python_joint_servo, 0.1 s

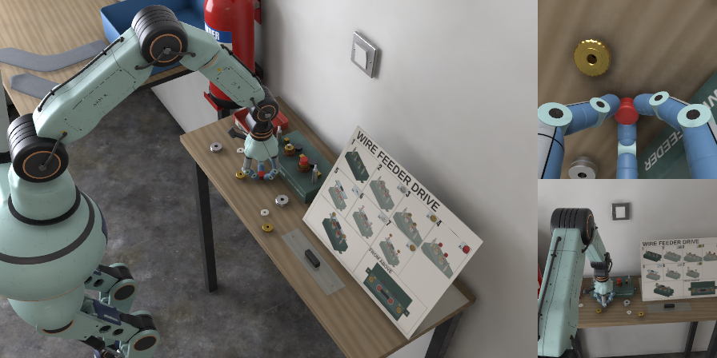R joints 6 41 96 1 35 -11, 507 -54 18, 0 -1 -100, 100 8 0, 15, tips 0 -16 146, 13 7 146, -14 8 146. Torso joints 269. Base. Camera -75 -1178 1361, 32 60 -73, 88 -47 1
arm.servo_j([0.098, 0.715, 1.671, 0.013, 0.614, -0.183])
arm.gripper.move(0.015)
arm.move_thumb(0.000, -0.016, 0.146)
arm.move_index(0.013, 0.007, 0.146)
arm.move_middle(-0.014, 0.008, 0.146)
torso.move(0.269)
base.move(0.000, 0.000, 0.000)

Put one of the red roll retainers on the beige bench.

arm.servo_j([0.099, 0.723, 1.671, 0.017, 0.605, -0.185])
arm.gripper.move(0.001)
arm.move_thumb(0.000, 0.001, 0.137)
arm.move_index(-0.009, -0.004, 0.131)
arm.move_middle(0.009, -0.006, 0.131)
